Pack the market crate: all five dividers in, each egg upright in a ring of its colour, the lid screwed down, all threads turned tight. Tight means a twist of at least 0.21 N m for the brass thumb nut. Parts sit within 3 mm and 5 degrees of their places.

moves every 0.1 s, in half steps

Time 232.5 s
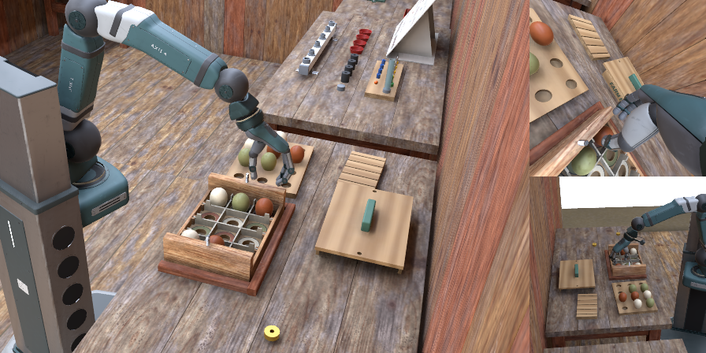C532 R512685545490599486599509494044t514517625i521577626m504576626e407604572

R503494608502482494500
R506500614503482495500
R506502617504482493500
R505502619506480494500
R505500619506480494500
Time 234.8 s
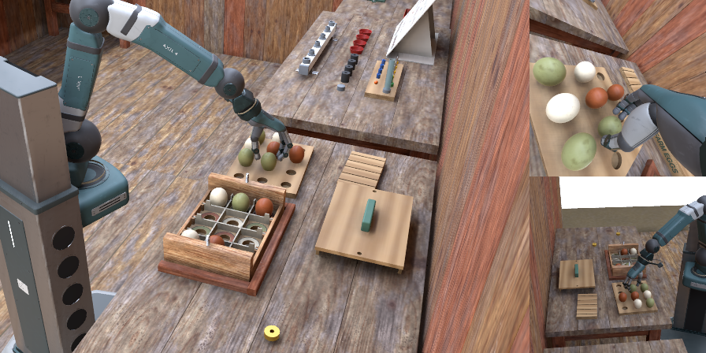C532 R513699590501600491598501521044t515517625i521577626m504577626e408604579

R500504500
R500502500500500500500
hold
Rt500506500i500494500m501494500
hold
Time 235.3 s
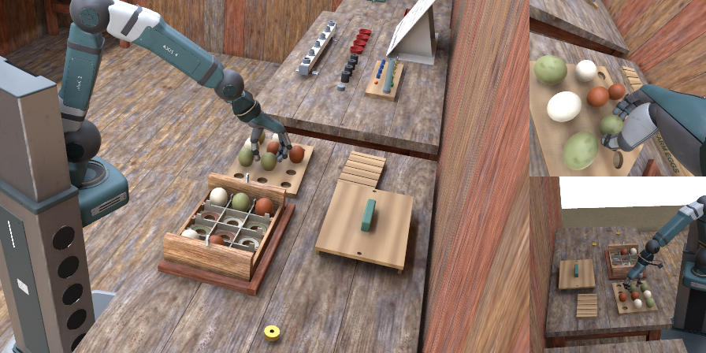C532 R513699590501600491598500521039t515519625i521574626m504574626e408604579

Ri500494500m500494500
Rt500501500i500498500m500499500
Rt500505499i500496499m500498499
Rt500510498i500494499m500497499
R500496500t501513497i499492498m500495498
R500478500
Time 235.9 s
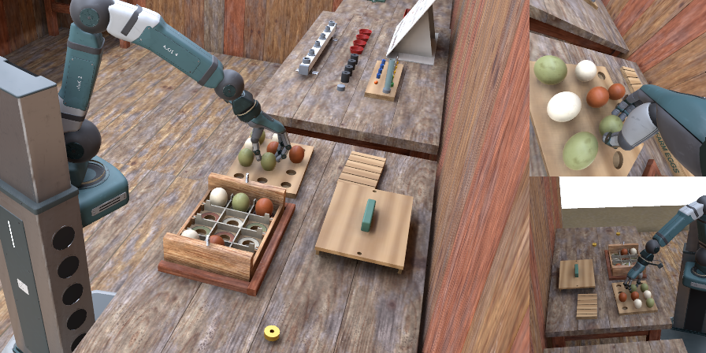C532 R513699590501600491598501521034t515522624i521571626m504572626e408604579

R499458497t501512497i499491498m500494498
R498444492500502500500
R498440482500504500500
R494442465500508500500
R492448447500512500500
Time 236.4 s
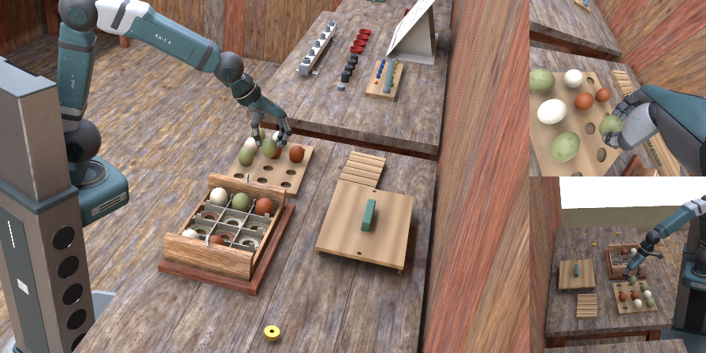C532 R513685586501600491598500518033t515522624i521570625m504571625e401602578

R487464422500518500500
R486478402500522500500
R484492391500526500500
R483498388500526500500
R483500388499526502500
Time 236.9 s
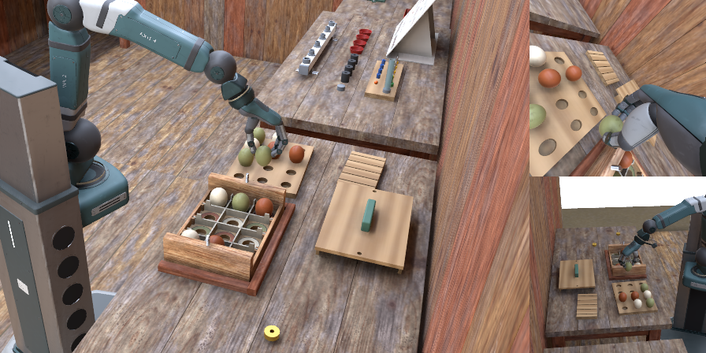C532 R509680563500600491600500497033t516522624i521570625m504571625e396602577

R481500387499526502500
R483502385498526499500
R483500385498526499500
R480500386499524502500
R480500386499524502500
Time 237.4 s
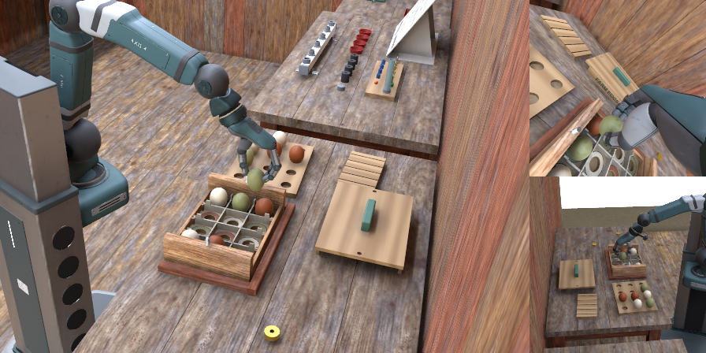C532 R505680535497600492597501474033t516522624i521570625m504571625e398602574

R480502386498524499500
R480500386498524499500t500512498
R480502386500522500500
R482508390499522502500
R485522404498518499500
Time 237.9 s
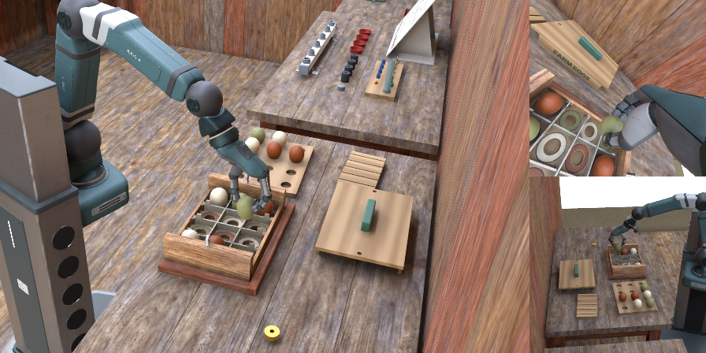C532 R500680506495600493589501454033t515522624i521570625m504571625e405604568

R486538423498514499500
R488552449498508499500
R492558468498504499500
R495550482
R497536493500500500500
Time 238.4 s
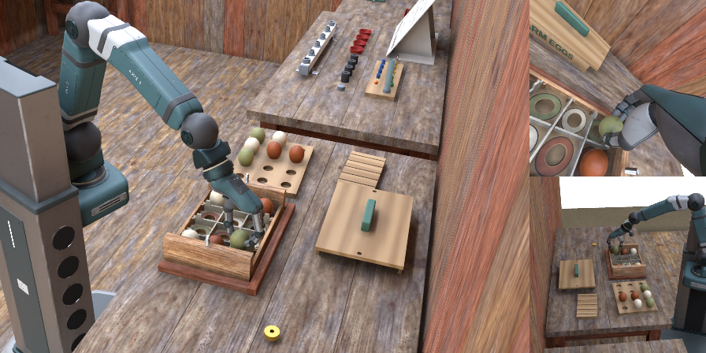C532 R498693494495600492585500448033t515522624i521570625m504571625e411606561

R498518499500500500500
hold
R500500500
hold
hold
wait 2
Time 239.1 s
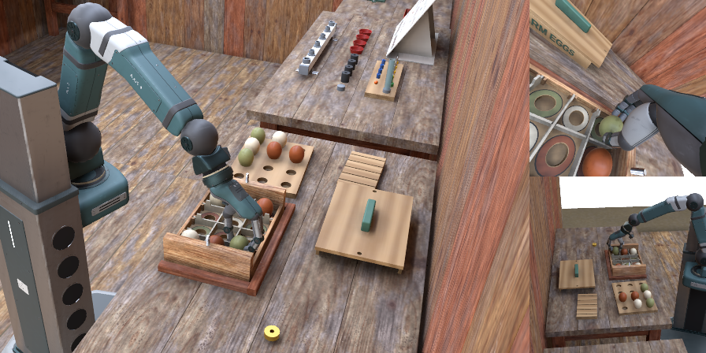C532 R498695494495600492585500447033t515522624i521570625m504571625e412606561

R502508501498498499500
R502516501497496498500
R502518501
R500512500
R500508500500500500500
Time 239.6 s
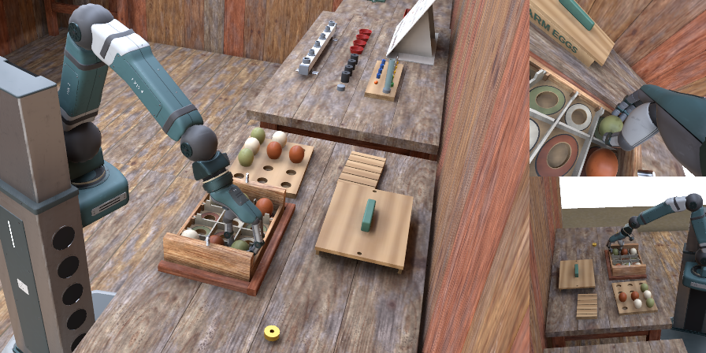C532 R498699494496599490586499449033t515522624i521570625m504571625e412606560

Rt500510498i500494499m501497499
Rt500503500i500498500m500499500
Rt500499500i500501500m500501500
Rt500497500i500503500m500503500
hold
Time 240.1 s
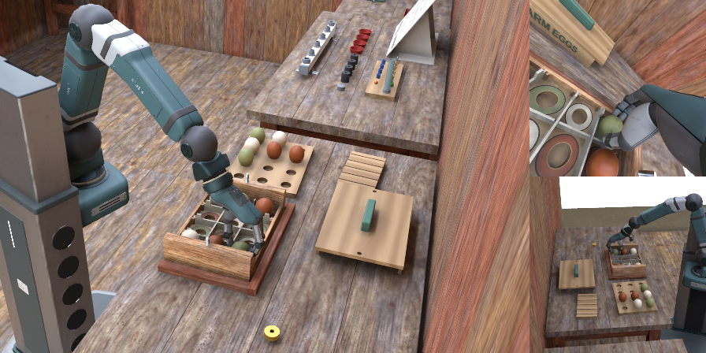C532 R498699494496599490586499449038t515520624i521573626m504573625e413607560

Rt500498500m500502500
R500498500t500499500i500501500
R500486500i500501500
R499472502t500501500
R498454503
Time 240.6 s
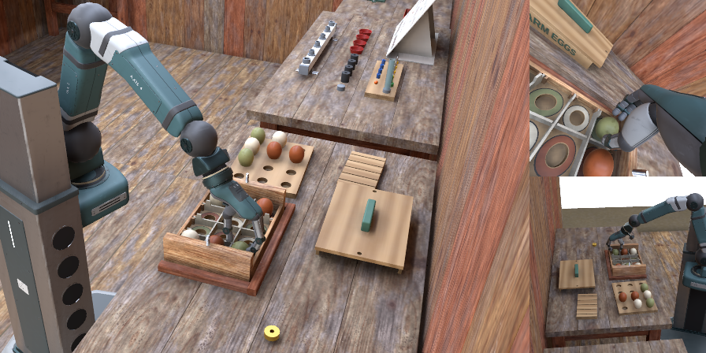C532 R498695494496599490586499449040t515519624i521574626m504574625e411606561

R501444510t500498500i500502500m500503500
R501454534500496500500t500498500
R500472562501492498500
R499488588503488499500
R502496602503486499500
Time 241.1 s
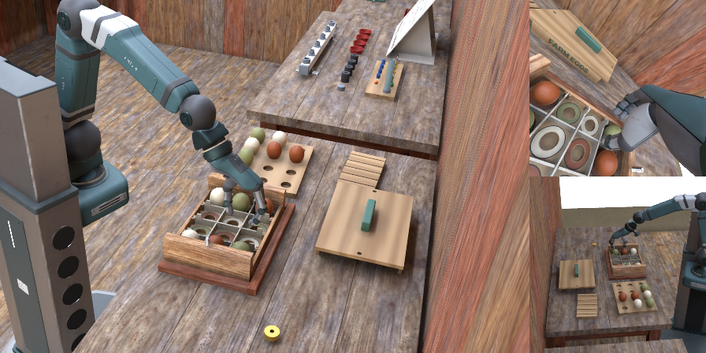C532 R498686509497600491589498455044t515517624i521576626m504577625e404603568

R502500609503484499500
R501500611504482501500
R501500614504482501500
R503500615506480499500
R503500615504480501500
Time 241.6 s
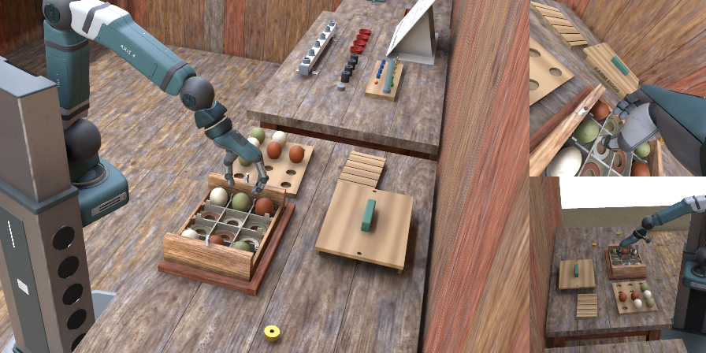C532 R498686537499600493596499470044t515517624i521576626m504577625e394602576

R503500615504478501500
R503502615504478501500
R503500615506478499500
R502500616504476501500
R502500616504476501500
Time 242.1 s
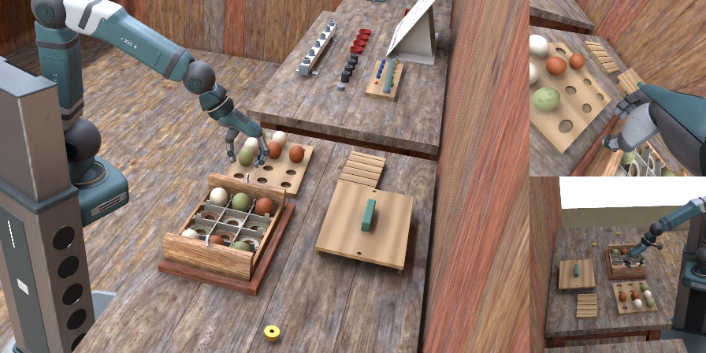C532 R498686566500600496600500491044t515517624i521576626m504577625e387602578

R502502616504476501500
R502502616504476501500
R501500606504478501500
R501502592504482501500
R500512565504488501500
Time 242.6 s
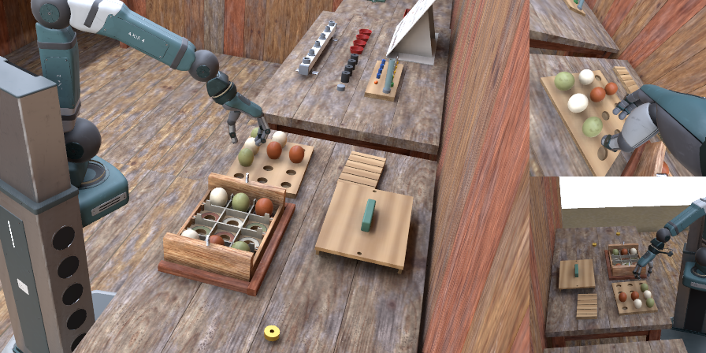C532 R498687591500600499599500510044t515517624i521576626m504577625e387602577

R502520537502494501500
R501516517
R500506507
hold
hold
hold
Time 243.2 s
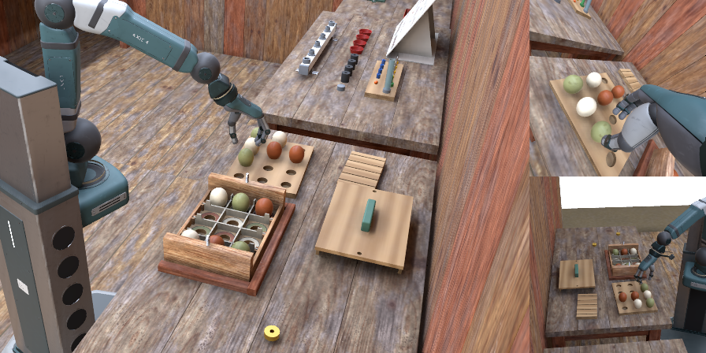C532 R498689594500600500599500512044t515517624i521576626m504577625e389602577

hold
hold
R500514500
R500530500
R500538500500500500500
R500536500
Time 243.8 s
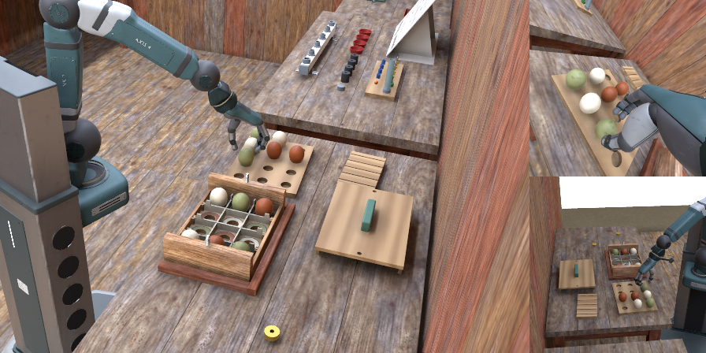C532 R498695594500600500599500512044t515517624i521576626m504577625e392602578

R500528500
R500522500
R500514500
hold
hold
Rt500506500i500494500m500495500
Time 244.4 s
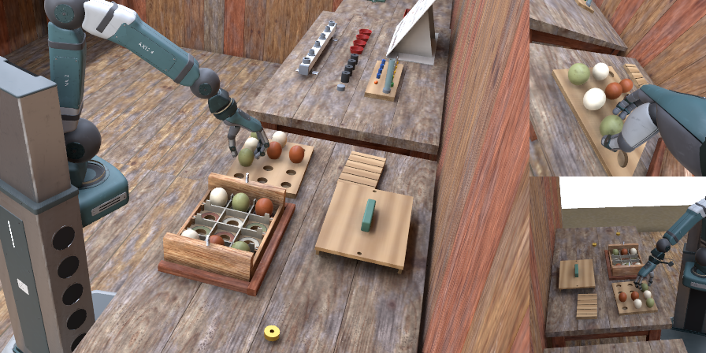C532 R498699594500600500599500512044t515517624i521576626m504577625e395602578

hold
Ri500494500m500495500
R500500500t501500500i500499500m500495500
Rm500497500
Rt500505499i500495499m500499499
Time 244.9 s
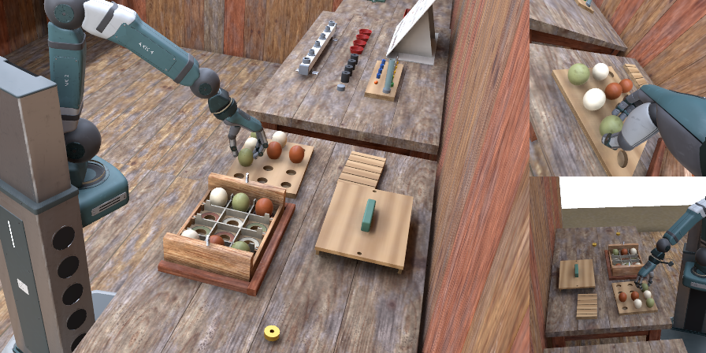C532 R498699594500600500599500512037t515519625i521572626m504571626e394602578

Rt500511498i500492498m500499499
hold
R500496500m501497499
R500478500
R500456500
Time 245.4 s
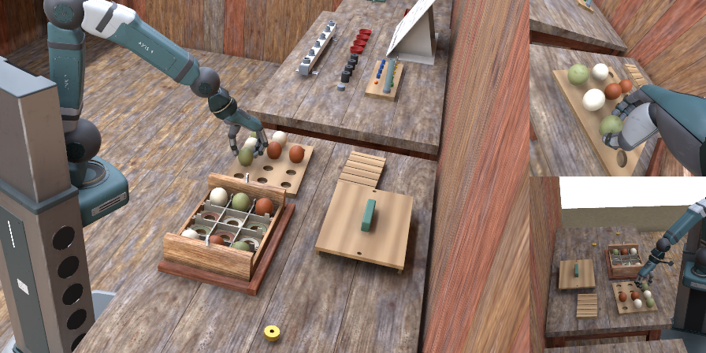C532 R498698594500600500599500512035t515521624i522571625m504571625e393602578

R498440499t501510498
R501432496t501511498i499493499
R503434488500504500500t501512498i499492499
R505438474500506500500i499491498m500496499
R509446451500512500500t501512498
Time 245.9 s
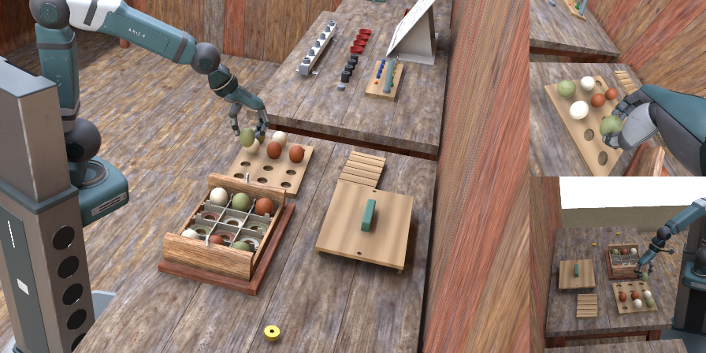C532 R499681591500600500600500509034t515522624i521571626m504571625e386602577

R514458425500520500500
R516476403500526500500
R514492389500528500500
R504498382498528499500
R493500380498528499500
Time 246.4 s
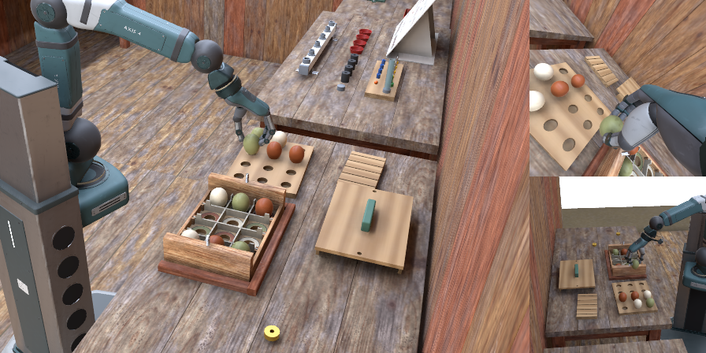C532 R502675567500600500599500487034t515521624i521570625m504571625e387602578

R480500381498530499500
R472502383500530500500
R460502387499530502500
R449500389497530501500
R437500396498530499500
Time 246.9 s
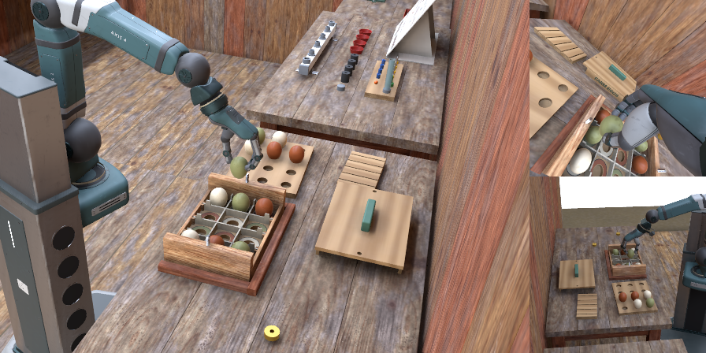C532 R494675539500600501592500461034t515521624i521570625m504571625e386602579

R430504403497530501500
R427514411499528502500
R430526420499526502500
R446542440497520501500
R462554460497512501500
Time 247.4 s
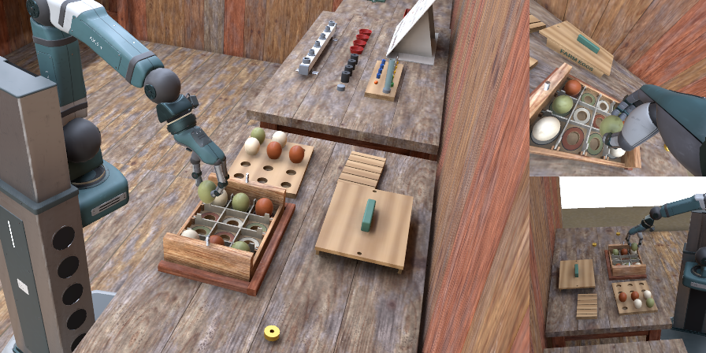C532 R478680519501600500580500440034t515521624i521570625m504571625e383602583

R478564476499506502500
R489566488
R494556494500502500500
R497540498
R498520499
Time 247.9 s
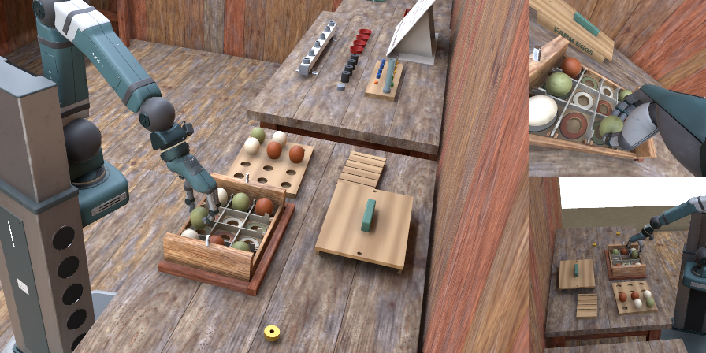C532 R475695516500600500578500438034t515521624i521570625m504571625e388602580

hold
hold
R500500500
hold
Rt502513497m500497499
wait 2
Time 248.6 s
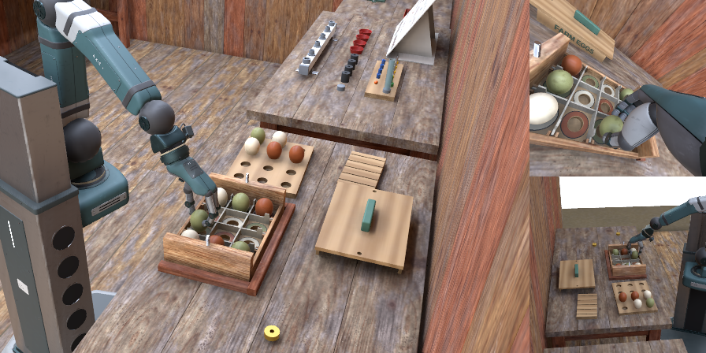C532 R475696516500600500578500438034t515522624i521570625m504571625e388602579

R500504500497498501500
R502508501496496499500
R502510501496496499500
R501512503497496501500
R501512503
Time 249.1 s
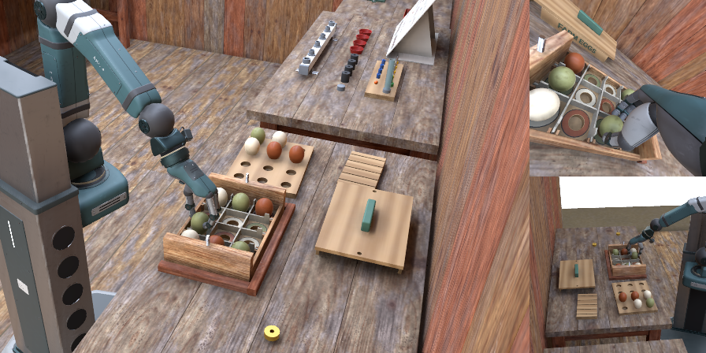C532 R475698516500600497580498440034t516522624i521570625m504571625e389602579

R500510500
hold
Rt500509499i500494499m500498500
R500500500t500503500i500498500m500499500
Rt500499500i500501500m500501500
